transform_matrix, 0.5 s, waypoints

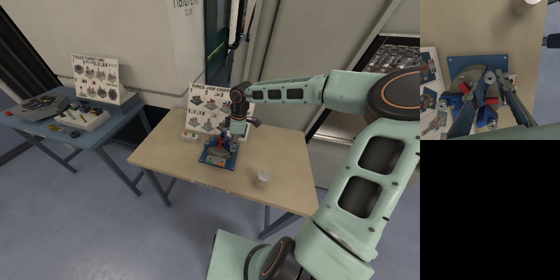R 468 186 135, 0 0 -100, -98 -22 0, 25. Base. Head 17 47. Camera -3 159 660, 66 20 -73, 30 -95 0
matrix: 0.215 -0.977 -0.001 0.468 -0.977 -0.215 -0.003 0.186 0.002 0.001 -1.000 0.135; gripper: 0.025
base: 0.000 0.000 0.000
head: 0.302 0.814

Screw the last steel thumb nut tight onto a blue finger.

matrix: 0.336 -0.942 -0.001 0.468 -0.942 -0.336 -0.003 0.186 0.003 0.002 -1.000 0.140; gripper: 0.040
